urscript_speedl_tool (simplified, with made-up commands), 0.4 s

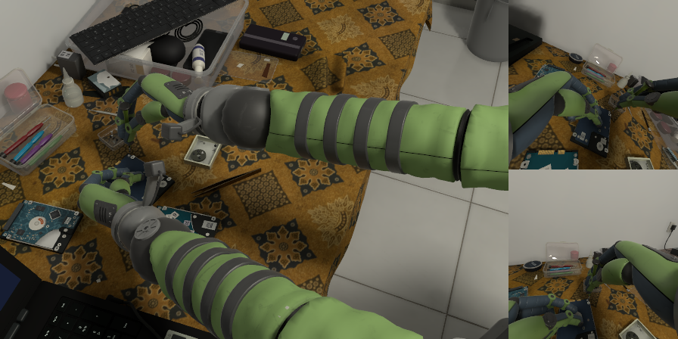R -190 645 588, -59 81 7, -42 -38 82, 0, tips 14 38 146, 22 47 143, 5 52 144. L -191 694 543, 9 57 82, 100 -4 -8, 0, tips 15 -31 146, 22 -51 144, 0 -33 81. Camera 1453, 0 78 63, 100 0 0

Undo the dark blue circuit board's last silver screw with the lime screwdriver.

right: speedl(in_tool([0.003, 0.003, 0.003, 0.00, 0.00, 0.00]), a=5)
right: rq_move(255)
right: set_thumb([0.000, 0.000, 0.000])
right: set_index([0.000, 0.000, 0.000])
right: set_middle([0.000, 0.000, 0.000])
left: speedl(in_tool([0.000, 0.000, 0.001, 0.00, 0.00, 0.00]), a=5)
left: rq_move(255)
left: set_thumb([-0.001, -0.003, -0.002])
left: set_index([0.000, 0.000, 0.000])
left: set_middle([0.000, 0.000, 0.000])
